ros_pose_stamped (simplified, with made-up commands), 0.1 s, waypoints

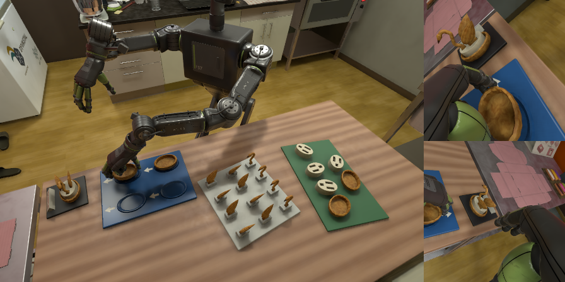R 548 -185 251, 0 0 -100, 100 0 0, 96, tips 15 -12 123, 21 106 124, 4 106 125, -13 107 122, -28 104 102. L 650 -51 46, 1 0 -100, -75 66 -1, 84, tips 15 2 125, 23 -98 126, 7 -96 125, -10 -43 56, -22 -42 51. Base. Camera 930 448 728, -61 -31 -73, -47 88 2
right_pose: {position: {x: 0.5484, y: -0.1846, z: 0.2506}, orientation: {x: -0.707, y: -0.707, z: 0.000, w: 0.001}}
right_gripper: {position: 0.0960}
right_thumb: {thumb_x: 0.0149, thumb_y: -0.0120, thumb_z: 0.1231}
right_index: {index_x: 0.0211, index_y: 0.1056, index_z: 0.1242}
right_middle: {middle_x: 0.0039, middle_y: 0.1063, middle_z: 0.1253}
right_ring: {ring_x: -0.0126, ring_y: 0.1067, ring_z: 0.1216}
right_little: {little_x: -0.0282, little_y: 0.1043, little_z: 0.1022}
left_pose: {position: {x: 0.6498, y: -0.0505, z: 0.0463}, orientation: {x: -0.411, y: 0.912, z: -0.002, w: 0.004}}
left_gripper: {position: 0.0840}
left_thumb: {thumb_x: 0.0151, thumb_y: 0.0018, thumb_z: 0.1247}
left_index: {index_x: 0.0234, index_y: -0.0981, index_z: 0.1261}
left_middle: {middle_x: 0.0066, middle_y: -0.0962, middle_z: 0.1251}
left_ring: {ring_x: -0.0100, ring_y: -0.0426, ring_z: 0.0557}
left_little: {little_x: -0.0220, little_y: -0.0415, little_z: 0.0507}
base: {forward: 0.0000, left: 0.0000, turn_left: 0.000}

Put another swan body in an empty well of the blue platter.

right_pose: {position: {x: 0.5486, y: -0.1847, z: 0.2506}, orientation: {x: -0.707, y: -0.707, z: 0.000, w: 0.000}}
left_pose: {position: {x: 0.6457, y: -0.0503, z: 0.0414}, orientation: {x: -0.415, y: 0.910, z: -0.004, w: 0.013}}
left_gripper: {position: 0.0697}
left_thumb: {thumb_x: 0.0150, thumb_y: -0.0059, thumb_z: 0.1255}
left_middle: {middle_x: 0.0066, middle_y: -0.0892, middle_z: 0.1251}
left_ring: {ring_x: -0.0095, ring_y: -0.0413, ring_z: 0.0567}
left_little: {little_x: -0.0216, little_y: -0.0415, little_z: 0.0506}
base: {forward: 0.0000, left: 0.0004, turn_left: 0.000}
